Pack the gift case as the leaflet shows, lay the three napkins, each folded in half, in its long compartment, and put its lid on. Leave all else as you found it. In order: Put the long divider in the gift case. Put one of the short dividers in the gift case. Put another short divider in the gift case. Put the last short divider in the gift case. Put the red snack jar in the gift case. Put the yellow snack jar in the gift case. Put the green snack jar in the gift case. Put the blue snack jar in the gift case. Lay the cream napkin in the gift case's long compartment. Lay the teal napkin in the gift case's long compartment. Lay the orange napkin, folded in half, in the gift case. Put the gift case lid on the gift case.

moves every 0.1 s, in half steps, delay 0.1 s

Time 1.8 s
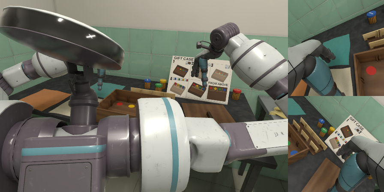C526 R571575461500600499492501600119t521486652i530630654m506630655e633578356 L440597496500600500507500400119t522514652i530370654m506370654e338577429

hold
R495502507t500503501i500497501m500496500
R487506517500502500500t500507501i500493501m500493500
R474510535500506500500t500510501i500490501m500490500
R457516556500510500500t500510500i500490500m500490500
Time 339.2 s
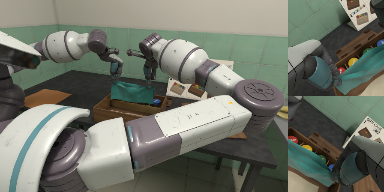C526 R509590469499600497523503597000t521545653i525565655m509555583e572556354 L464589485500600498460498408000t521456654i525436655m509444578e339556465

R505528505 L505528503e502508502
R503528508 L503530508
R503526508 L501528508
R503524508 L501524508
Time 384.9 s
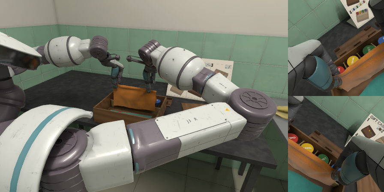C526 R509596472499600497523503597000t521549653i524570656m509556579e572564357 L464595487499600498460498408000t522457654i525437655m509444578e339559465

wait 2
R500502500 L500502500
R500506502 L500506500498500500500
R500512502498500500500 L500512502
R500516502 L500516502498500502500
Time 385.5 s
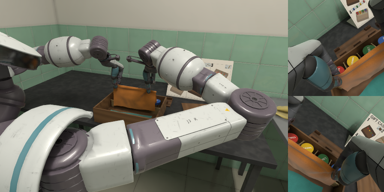C526 R509597472499600497523503597000t521549653i524570656m509556579e572564357 L464595487499600498460498408000t522457654i525437655m509444578e339560465

R500518502498500500500 L500520502498500502500
R500520500498500500500 L502520500
R500522498496500501500 L500520498496500501500e498504500
R497522494496500501500 L499520494
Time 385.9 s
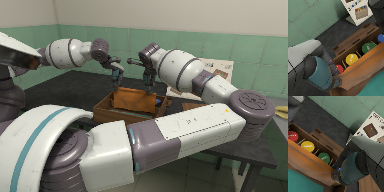C526 R509600472499600495523505597000t521549653i524570656m509556579e572565358 L464599487498600497460496408000t522457654i525437655m509444578e340562466

R497520492496500501500 L497520494496500501500
R497520492496500501500 L497522492496500503500
R499520492494500501500e502500498 L497522492496500503500
R498522490e501500496 L498522490496500503500
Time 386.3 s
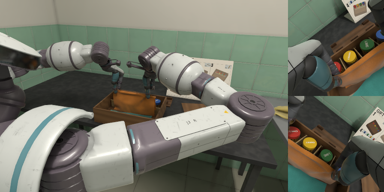C526 R508605470498600492523508597000t521549653i524570656m509556579e573567358 L464603486497600494460493408000t522457654i525437655m509444578e339563466

R498520488494500501500e501500496 L496520487494500501500
R495518485494500503500 L495516483494500501500
R493518481494500503500 L493518481494500503500
R492518479494500501500 L494520479494500503500
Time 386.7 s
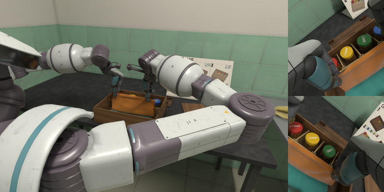C526 R508609468497599489523512597000t521549653i524570656m509556579e573567357 L463607483496599490461490409000t522457654i525437655m509444578e339565466

R492518479492500501500 L494518479492500503500
R492518479492500501500 L492518479492500503500
R492518479494500501500 L492516479494500503500
R492518477494500501500 L494518477494500503500
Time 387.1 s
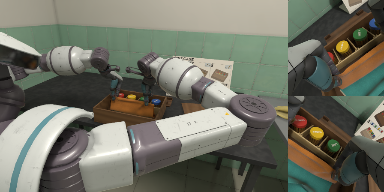C526 R506613463496599484523516596000t521549653i524570656m509556579e573568356 L461611479494599486461485409000t522457654i525437655m509444578e339567466

R492518477492500501500 L494518477494502503500
R492518479492500501500 L494518479492502503500
R493518481494500503500 L493516481492500503500e498504500
R495516483494500503500 L493516481e498504500
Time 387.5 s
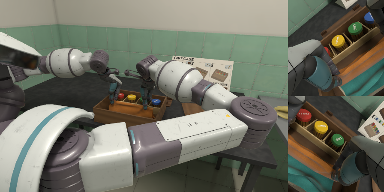C526 R504616458495598479523521595000t521549653i524570656m509556579e574569355 L460615474492598482461480410000t522457654i525437655m509444578e338569466

R497512484 L495512485496500501500e494502499
R496506491496500501500 L498506490496500501500
L499502496
hold
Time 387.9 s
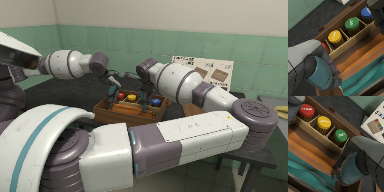C526 R503618455494597477523524594000t521549653i524570656m509556579e574570354 L459617471491597479461477411000t522457654i525437655m509444578e338569466

R500502500
hold
hold
hold
hold
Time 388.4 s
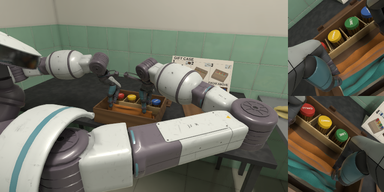C526 R503619455494597476523525594000t521549653i524570656m509556579e574570354 L459618471491597479461477411000t522457654i525437655m509444578e338569466

R500502498498500500500 L500502498498500500500
R499504492496500501500 L497504494496500501500
R496508487492500501500 L496508489492500503500
R495512483490500502500 L495512483491500506500
R495514483488500502500 L494514481489500506500
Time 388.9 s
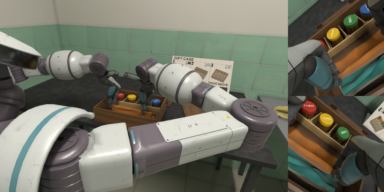C526 R502620453493596473522528593000t521549653i524570656m509556579e574570354 L458619469489596475462473412000t522457654i525437655m509444578e338570466

R493514483486500502500 L494514481489500504500
R493512483487500504500 L494512481489500504500
R493510481489500504500e498492502 L493510481489500506500
R495508483488500502500e500492502 L495508483489500506500
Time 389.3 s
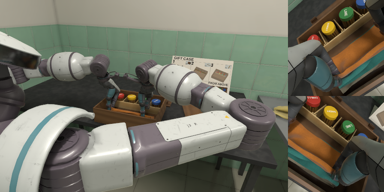C526 R501623449491593464522537590000t521549653i524570656m509556579e574571355 L457621465486594468463465414000t522457654i525437655m509444578e339572466

R495508485488500502500 L495508485489500504500
R496508489490500502500 L496508489491500504500
R497506492494500501500 L497506492
hold
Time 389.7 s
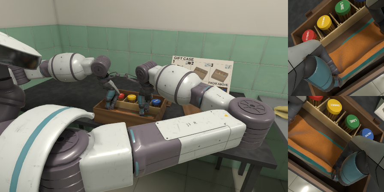C526 R500624446490590458521543588000t520549653i524570656m509556579e573570356 L456623461483591461464458417000t522457654i525437655m509444578e339573466

L500500498498500500500
hold
hold
Rt501507498
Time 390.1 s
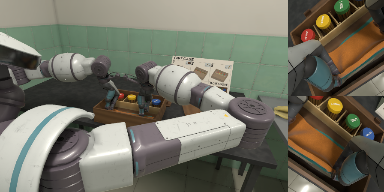C526 R500624446490590457521544587000t520549653i524570656m509556579e573570356 L456623461483590460464457417000t522457654i525437655m509444578e340574466

Rt501503499i500496498m500499503 Lt500492498i500505499m500501503
Rt501495500i499503499m500498509 Lt500500499i499491501m500502509
Rt501490500i499508499m500498511 Lt500505500i498483502m500501509
Rt501489500i499509500m500500505 Lt500507500i498486499m500500508
Rt500493500m500500503 Li499492499m500500507
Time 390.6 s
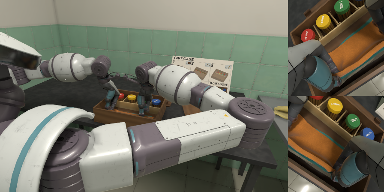C526 R500624446490590457521544587000t521544653i524573655m509554587e573570356 L456623461483590460464457417000t522457653i524429656m509446586e340574466

Ri500502500m500500503 Li500498499m500501504
Rm500500504 Lm500500502
hold
hold
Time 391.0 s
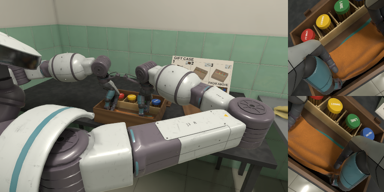C526 R500624446490590457521544587009t521537653i524578655m509554591e573570356 L456623461483590460464457417008t521462653i524421655m509446592e340574466

hold
R500498500 L500498500
R500494500 L500494500
R500486500 L500488500
R500482500 L500482500
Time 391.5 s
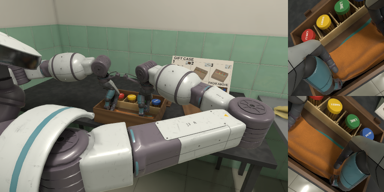C526 R500623446490590457521544587009t521537653i524578655m509554592e573570356 L456622461483590461464457417009t521462653i524421655m509446593e340574466

R500480500 L500480500
R500480502 L500480502502500500500e500482500
R501476504502500500500 L501476504504500499500
R501470504506500499500 L501470506506500497500
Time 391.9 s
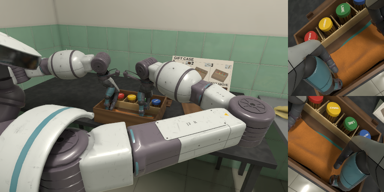C526 R500619446490590458521544587009t521537653i524578655m509554592e573569356 L456618461483591461464458417009t521462653i524421655m509446593e340571466

R503462506512500498500 L503462506509500496500
R503458508514500498500 L503458508513500494500
R503456508513500496500 L503456508513500494500
R503456508513500496500e502482489 L502458510513500494500
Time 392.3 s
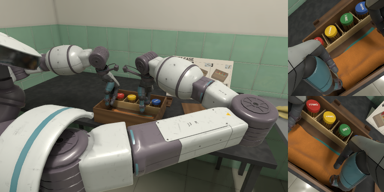C526 R501612448491593465522536591009t521537653i524578655m509554592e573567355 L456610463486594468462465414009t521462653i524421655m509446593e339567466

R502458510516500497500e502482487 L502458510513500496500
R504460509514500498500 L503460508513500496500
R503470506510500498500 L503468506511500496500
R503480504508500499500 L501480506508500497500
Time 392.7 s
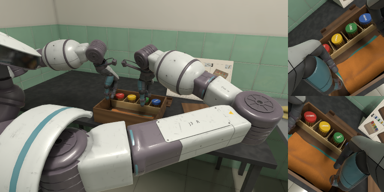C526 R501603450494596474523527594009t521537653i524578655m509554592e574564353 L457602465490597477461475411009t521462653i524421655m509446593e338562465

R500490502 L501490504
R500496502
hold
hold
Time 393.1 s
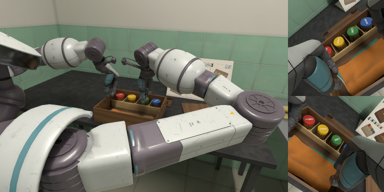C526 R501601450494597477523524594009t521537653i524578655m509554592e574563352 L457600466491597479461477411009t521462653i524421655m509446593e338561465

hold
Rt500495501i500508502m499500505
Rt500480503i499524503m499502523
Rt500464502i502538501m497527550
Rt501461499i506539497m497566553
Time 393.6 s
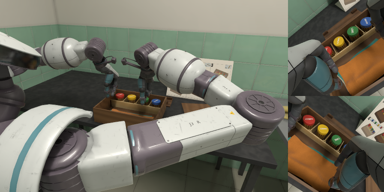C526 R501602450494597477523524594031t521524655i523596658m508554610e574564352 L457600466491597479461477411009t521462653i524421655m509446593e338561465

Rt500469496i507526496m499563533
Rt500483496m500541509
Rm501520500
hold
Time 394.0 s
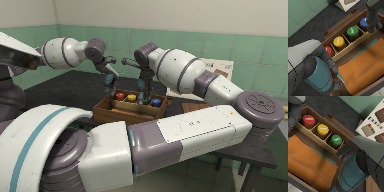C526 R501602450494597477523524594118t521488652i530629654m506622655e574564352 L457600466491597479461477411009t521462653i524421655m509446593e338561465

hold
hold
hold
R508500501500502500500t500508502i500498501m500498500 L496500499500502500500t500503500i499497500
R518500501502506498500t500511502i500494501m500494500 L490498500502504500500t500507500i499494500
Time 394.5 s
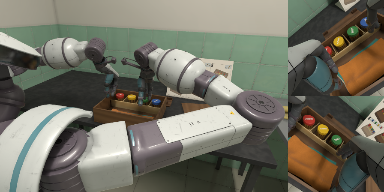C526 R501602450494597477523524594119t521486652i530629654m506630655e574564352 L457600466491597479461477411009t521462653i524421655m509446593e338561465

R535498504502514498500t500513501i500492501m500491500 L478496500502508498500t500510500i499491500e473498495
R550496505504520497500t500512500i500491500m500490500 L469492499504510497500t500511500i499490500e456494492
R566496506504526497500t500510500i500491500m500490500 L460490501504514497500t500511500i499489500
R574494507506528497500t500510500i500490500m500489500 L455488500504516497500t500511500i499489500
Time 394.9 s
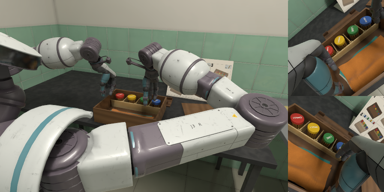C526 R509601451493598479533522592096t522503653i530618655m506619654e575564350 L452599466491598481456479413026t521474653i522410655m509446593e333561464

R579496508506530497500t500510500i500490500m499489500 L453490498504518497500t500511500i499489500
R581496510506530497500t500511500i500489500m499489500e505500473 L453490498504518497500t500511500i500489500
R581496508505532495500t500509500i500490500m500490500e505494473 L453490500504518497500t500511500i500490500
R579494508505530495500t500502500i500490500m500490500 L453490500504518497500t500511500i500490500
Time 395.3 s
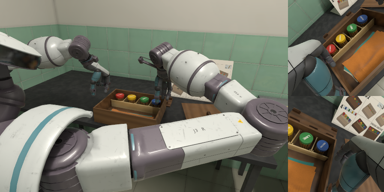C526 R526600453490598484552519583069t522515654i530604655m505605654e576565343 L443597466491599486444483419047t521488653i521396655m509446593e321562461

R579496508505530495500t500501500i500496500m500495500 L451488499504516497500t500511500i500490500
R579498508505530495500t500502500i500496500m500496500 L453490498504516497500t500511500i500489500
R577502509505532495500t500498500i500499500m500499500 L453492500504518497500t500511500i500489500
R575506509505530495500t500506499i500493499m500496499 L455494500503518495500t500511500i500490499
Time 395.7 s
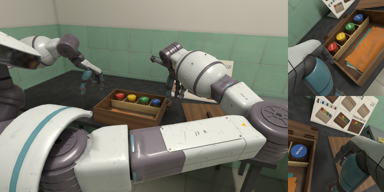C526 R542600455490599490570514570059t522518654i530597655m506597655e577565339 L433595466491599490435487426069t521502653i521381655m509446593e309564457

R569512510503530495500t500501500i500499500m500499500 L457496500503516495500t500510499i500492498e444510473
R567516508503530493500t500505500i500497500m500498500e500500502 L459498499501516496500e448508473
R567520508501530494500t500499500i500503500m500501500e499498504 L460500501502516498500e448508473
R567522510501530494500i500502500 L457500500502516498500
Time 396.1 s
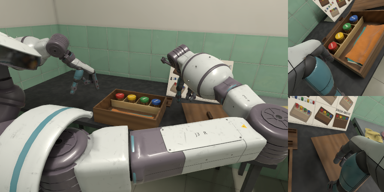C526 R556602457492599494584510554053t522521653i530594655m506595654e577566339 L425594466493600493426490434084t521513652i521373654m509446593e298566452

R565524511501530494500m500501500 L459500497501516496500
R563522511503530493500 L459500499501516496500
R563522511503530493500 L460500501503516495500
R565522511501528494500 L459500499503516495500
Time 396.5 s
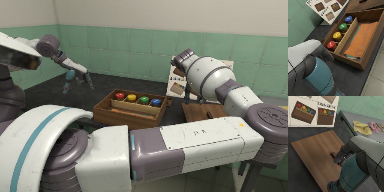C526 R570607460494600497594507535056t522520653i530596655m506596654e577567341 L416594466495600496418494443084t521514652i521373654m509446593e288569446

R565524511501528496500 L459500499501516496500
R565524509501530496500e497502517 L459500499502516498500
R565522511503530493500e496498521 L459500499502516498500
R565520511501530494500e494500525 L459500499501516496500
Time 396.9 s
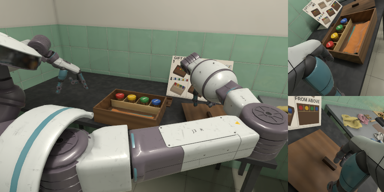C526 R584612462496600498599504514056t522520653i530596655m506596654e576568344 L408594466497600499412497453084t521514652i521373654m509446593e278571439

R557518510501526494500e494504525 L464500500501516496500
R548518508501522496500e496506521 L467500500502512498500
R534512506501516496500e497504515 L478502500500508498500
R521508502502510498500e498500511 L487500498500506500500
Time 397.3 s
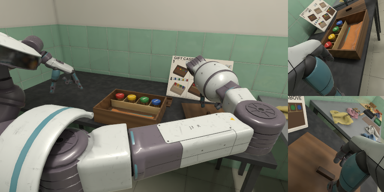C526 R595615464499600500600501497056t522520653i530596655m506596654e575569349 L401594466500600500408500462084t521514652i521373654m509446593e271573432

R511502502 L494500501
R504502499500502498500
hold
hold
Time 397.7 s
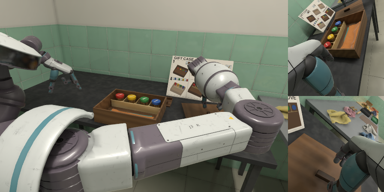C526 R597616464500600500600500493056t522520653i530596655m506596654e575569350 L400594466500600500407500463084t521514652i521373654m509446593e270573430

hold
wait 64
R500504502t500503500i500497500m500498500
R501510504t500505500i500495500m500494500
R499520506t500505500i500495500m500491500
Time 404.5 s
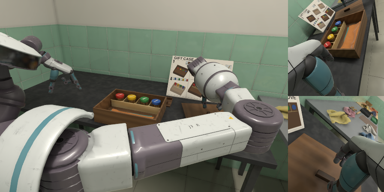C526 R597616464500600500600500493054t522521653i530594655m506595654e575569351 L400594466500600500407500463084t521514652i521373654m509446593e270573431

R499528506500498500500t500504500i500495500m500495500
R499532506t500504500i500495500m500496500
R501530506i500496500
R501528506t500504500
